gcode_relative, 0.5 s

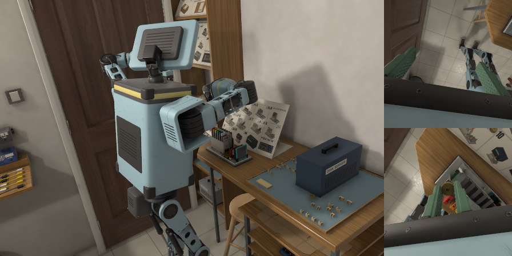R 415 107 171, 11 14 -98, 76 -65 0, 22. L 312 410 348, 0 0 -100, 0 -100 0, 110. Base. Camera -553 -1092 791, 52 76 -39, 80 -60 -12

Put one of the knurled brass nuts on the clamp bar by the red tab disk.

T1 G91 G1 X0.1 Y0.1 Z-13.4 A0.0 B0.0 C0.0 S0.3
